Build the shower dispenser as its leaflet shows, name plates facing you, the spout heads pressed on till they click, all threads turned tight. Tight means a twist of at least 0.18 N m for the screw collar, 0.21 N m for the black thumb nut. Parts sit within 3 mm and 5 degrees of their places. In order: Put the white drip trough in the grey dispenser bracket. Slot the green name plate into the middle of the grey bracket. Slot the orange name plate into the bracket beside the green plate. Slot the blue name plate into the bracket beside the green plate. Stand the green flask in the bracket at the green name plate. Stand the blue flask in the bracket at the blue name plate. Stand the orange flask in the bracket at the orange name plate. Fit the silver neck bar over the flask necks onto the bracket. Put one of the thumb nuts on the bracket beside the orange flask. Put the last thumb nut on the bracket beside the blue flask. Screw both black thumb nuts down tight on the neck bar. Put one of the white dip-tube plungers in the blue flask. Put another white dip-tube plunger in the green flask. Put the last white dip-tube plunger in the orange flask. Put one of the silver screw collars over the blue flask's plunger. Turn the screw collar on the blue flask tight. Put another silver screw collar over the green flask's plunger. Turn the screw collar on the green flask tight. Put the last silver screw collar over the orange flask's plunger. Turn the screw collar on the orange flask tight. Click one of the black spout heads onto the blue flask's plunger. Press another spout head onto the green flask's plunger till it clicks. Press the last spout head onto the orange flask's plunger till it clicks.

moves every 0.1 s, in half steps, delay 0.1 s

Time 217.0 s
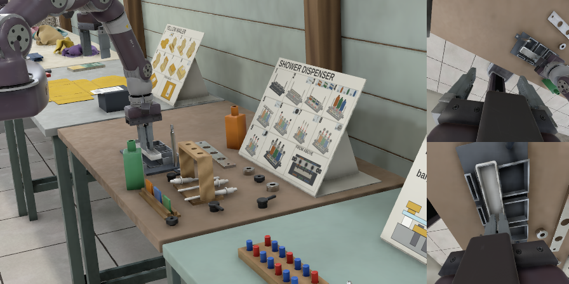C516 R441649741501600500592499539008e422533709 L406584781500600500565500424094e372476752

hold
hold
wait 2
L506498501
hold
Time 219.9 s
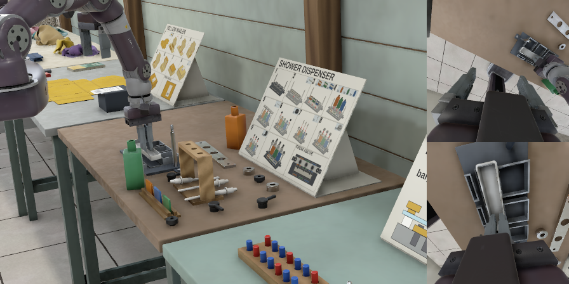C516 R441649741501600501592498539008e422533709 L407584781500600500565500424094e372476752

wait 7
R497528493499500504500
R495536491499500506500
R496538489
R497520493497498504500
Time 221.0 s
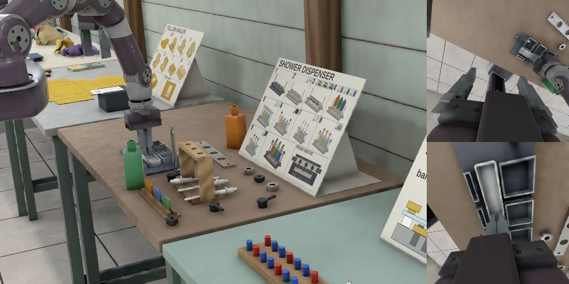C516 R441653740499600500592500539006e422535709 L407584782500600500565500424094e372476752

R495516493499498504500
R495518493
R495520493
R495522493
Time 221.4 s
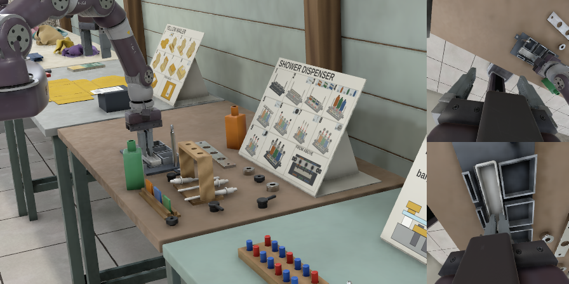C516 R441653740499600500592501539008e423536709 L407584782500600500565500424094e372476752

hold
R495524493
R495528493
hold
hold
R495530493
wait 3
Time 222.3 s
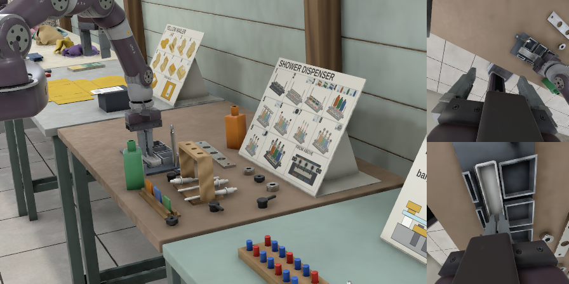C516 R441653740499600500592501539008e423536709 L407584781500600500565500424094e372476752

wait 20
R497522491
R497516491
R497510491
R497506491
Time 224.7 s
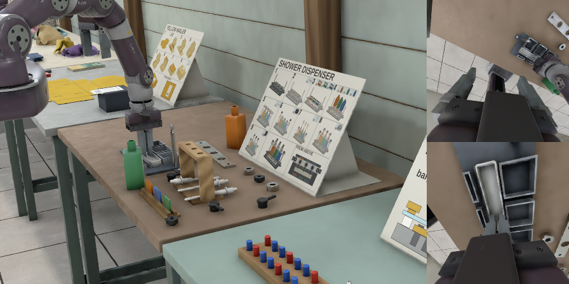C516 R440653740499600500592501539008e423536709 L407584782500600500565500424094e372476752

R497504493
hold
R497504495
hold
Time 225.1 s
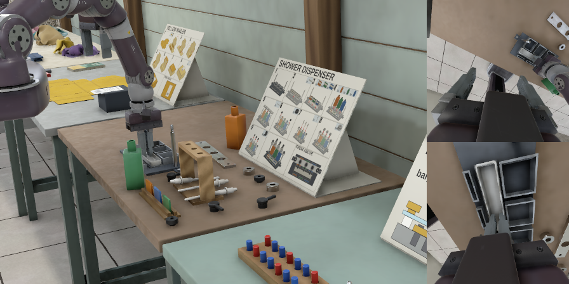C516 R441653740498600499592502540008e423536709 L407584782500600500565500424094e372476751

hold
hold
hold
hold
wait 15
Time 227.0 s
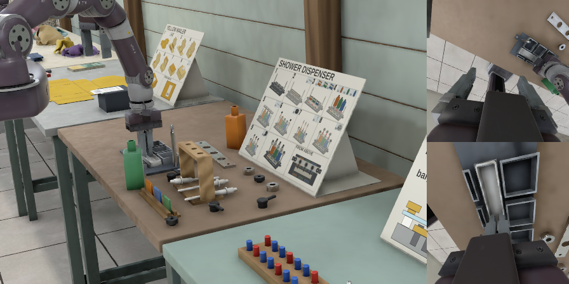C516 R440653739498600499592502540008e423536709 L407584782500600500565500424094e372476751

hold
hold
hold
L498498498
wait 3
R496500497502500500500e503494505 Le500502500
R494498497
R494498497502500498500
R496500497
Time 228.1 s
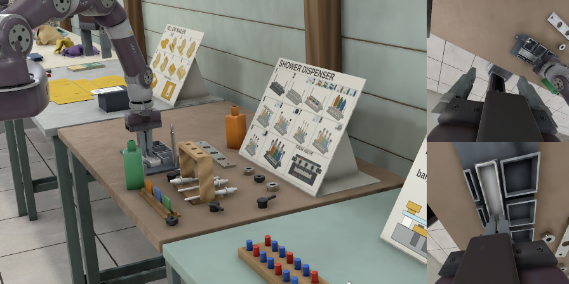C516 R440653739498600499592502540008e423535710 L407584782500600500565500424094e372476751

R498502498502500500500
R498502498
R500502498
R500504498
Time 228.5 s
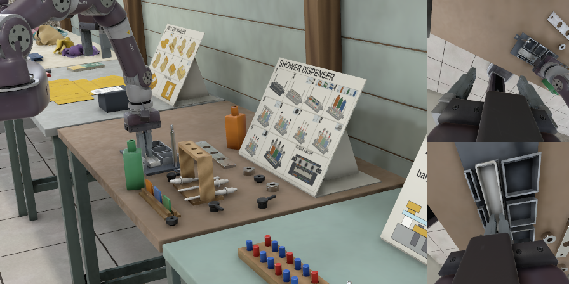C516 R440654739499600500592501539008e423535710 L407584782500600500565500424094e372476751

R498506498
R498508498502500500500
hold
hold
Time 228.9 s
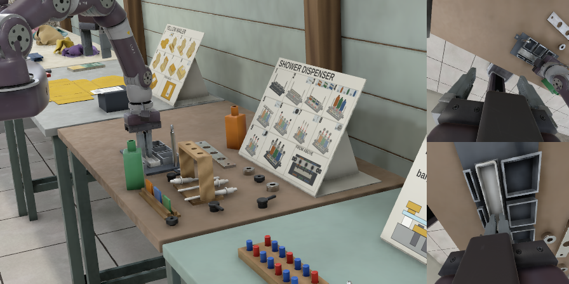C516 R440654739499600500592501539008e423535710 L407584782500600500565500424094e372476751

hold
hold
hold
hold
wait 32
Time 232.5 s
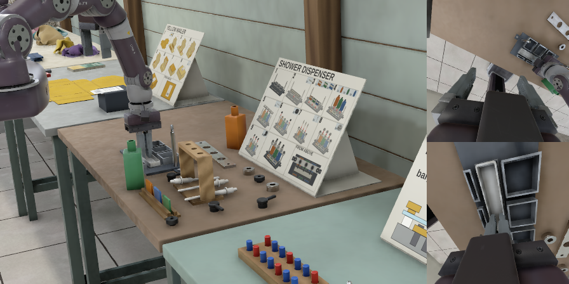C516 R440654739499600500592501539008e423536710 L407584782500600500565500424094e372476751

hold
hold
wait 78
R498506498500500500495
hold
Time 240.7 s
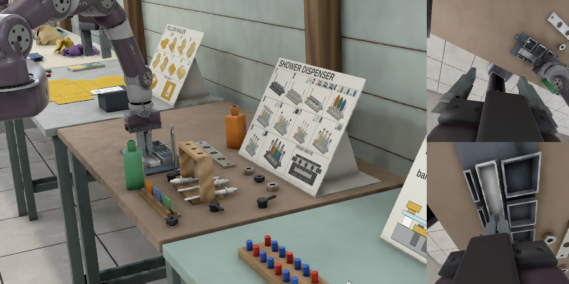C516 R440654739498600500592502539007e423536710 L407584782500600500565500424094e372476751

hold
hold
R500496498
R500478498502502498500
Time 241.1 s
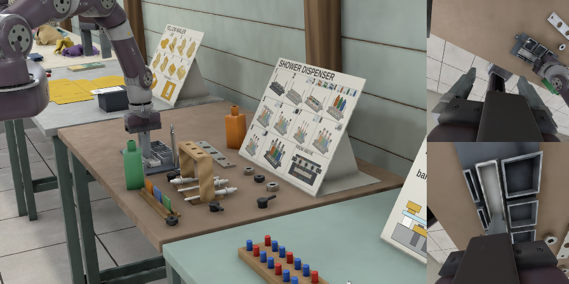C516 R440654739498600500592502539000e423536710 L407584782500600500565500424094e372476751

R498454498502508498524
R497426495500520500500
R500410490500530502500
R504406474500536502500
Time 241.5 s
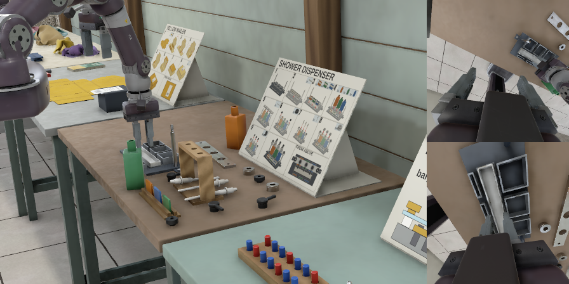C516 R440643739499600501595501530024e422528708 L407584782500600500565500424094e372476751

R508414455498538500500
R514436429498538500500
R517460410498538502500
R519480400498540502500
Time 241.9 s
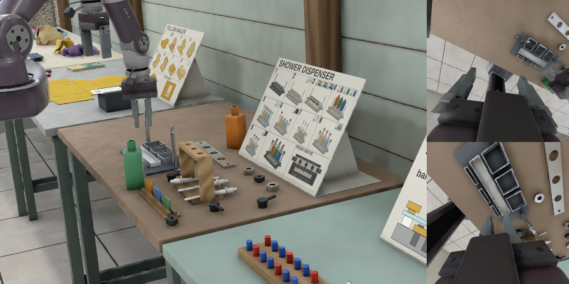C516 R442628728499600501600501503024e421511700 L407584782500600499565500424094e372476751

R517494397498540502500
R518498395498538502500
R518500394498538500500
R520500394498538500500
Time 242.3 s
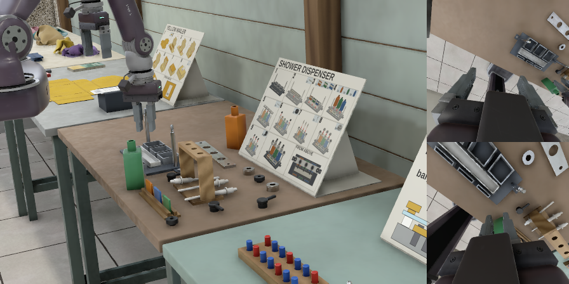C516 R447626704499600501596501471024e428504685 L407584782500600500565500424094e372476751

R520500394498538500500
R518500394498540500500
R518500395498540500500
R518500395498538500500
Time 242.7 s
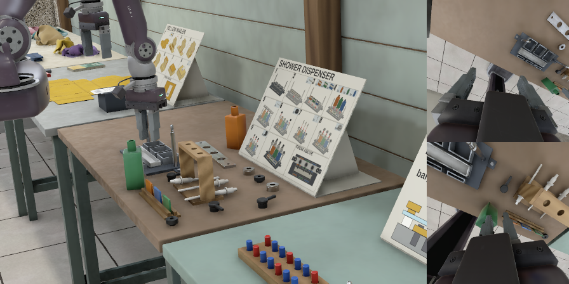C516 R452626683499600501584502445024e434502672 L407584782500600500565500424094e372476751

R520500394498538500500
R520500394498538500500
R518500394498540500500
R518500395498540500500
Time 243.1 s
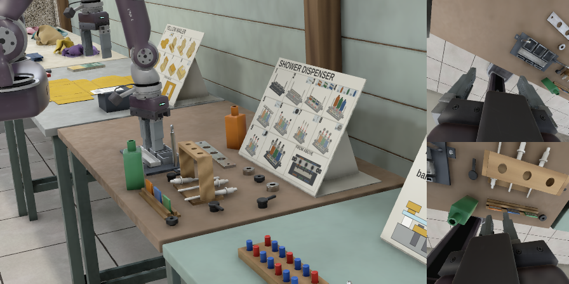C516 R456626661499600501565502424024e438501656 L407584782500600500565500424094e372476751

R518502395496538499500
R517512397496538499500
R516528407498538500500
R512552429498536500500
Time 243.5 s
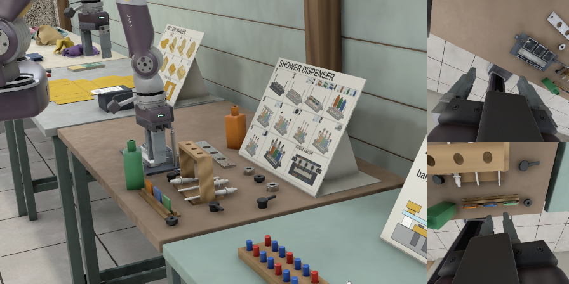C516 R461629641499600501542501409024e442504641 L407584782500600500565500424094e372476751

R508564455498532500500
R502556478498520500500
R499536492498520500500
R498516498498550500500
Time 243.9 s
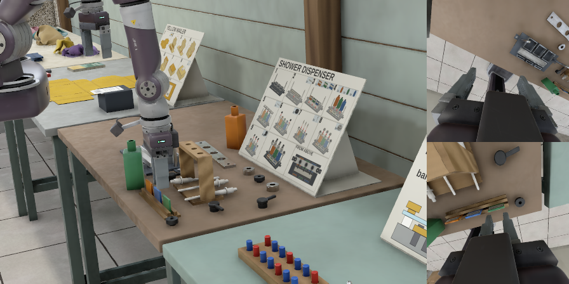C516 R462640635498600501526501404024e446513636 L408584781500600500565500424094e372476751

R498504500498582500500
R498500500498596500500
R498498500500598500500
R498498500500598498500
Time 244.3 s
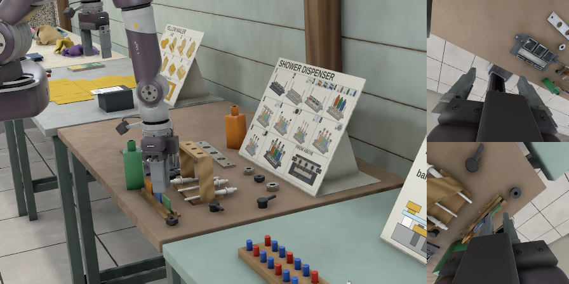C516 R462641635499600500460500408024e447515636 L407584782500600500565500424094e372476751

R498498500498598500500
R498498500500596500500
R498498500500586500500
R498498500500550500500
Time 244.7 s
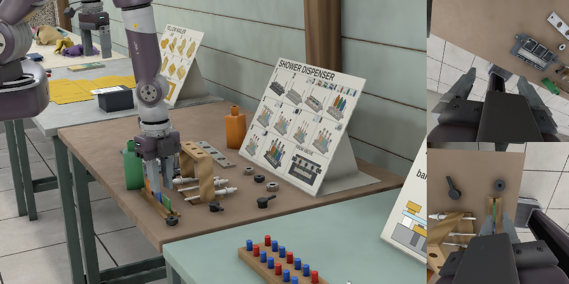C516 R462641635499600500411499455024e447515635 L408584782500600500565500424094e372476751

hold
hold
hold
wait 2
R502506513498500498500
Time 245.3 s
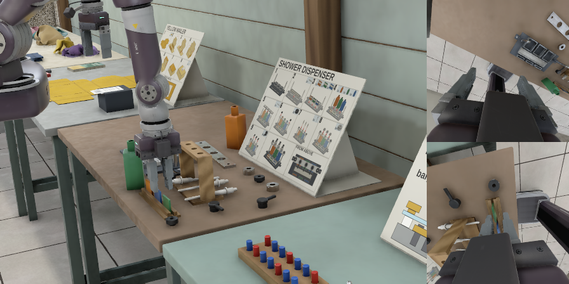C516 R462641635499600500408499461024e447515635 L408584782500600500565500424094e372476751

R506514523
R505526521
R502534513
R499532504
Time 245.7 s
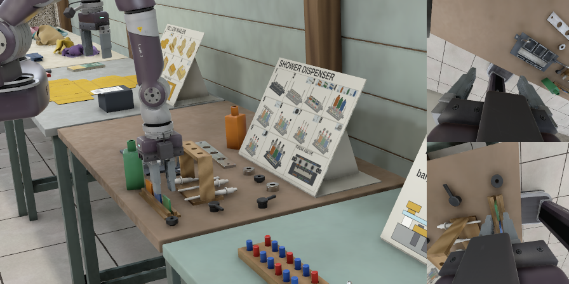C516 R463644638499600500408499461024e449518638 L408584782500600500565500424094e372476751

R498524502
R496512499
hold
hold
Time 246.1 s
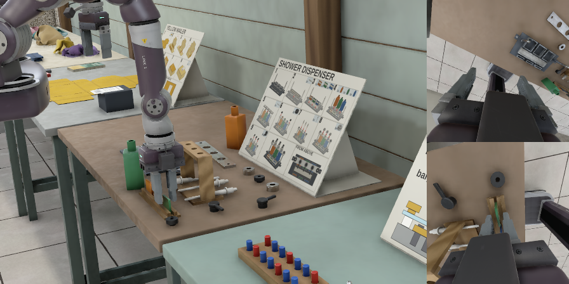C516 R463650639499600500408499461024e451523639 L408584781500600500565500424094e372476751

R500498500500502498476
hold
R498498500500500500500
hold
